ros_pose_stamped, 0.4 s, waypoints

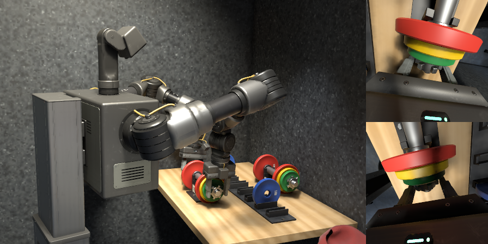R 445 -56 912, 3 12 -99, 98 -22 0, 60. L 507 208 898, -17 -9 -98, -96 22 15, 60. Base. Camera -423 -1141 1436, 54 82 -18, 84 -54 2
right_pose: {position: {x: 0.4454, y: -0.0561, z: 0.9124}, orientation: {x: -0.780, y: -0.623, z: -0.047, w: 0.038}}
right_gripper: {position: 0.0595}
left_pose: {position: {x: 0.5072, y: 0.2082, z: 0.8984}, orientation: {x: 0.625, y: -0.775, z: -0.018, w: 0.093}}
left_gripper: {position: 0.0603}
base: {forward: 0.0000, left: 0.0000, turn_left: 0.000}

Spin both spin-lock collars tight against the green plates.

right_pose: {position: {x: 0.4364, y: -0.0503, z: 0.8915}, orientation: {x: -0.780, y: -0.623, z: -0.050, w: 0.042}}
right_gripper: {position: 0.0591}
left_pose: {position: {x: 0.4998, y: 0.2102, z: 0.9193}, orientation: {x: 0.625, y: -0.775, z: -0.014, w: 0.095}}
left_gripper: {position: 0.0589}
base: {forward: 0.0009, left: 0.0000, turn_left: -0.002}
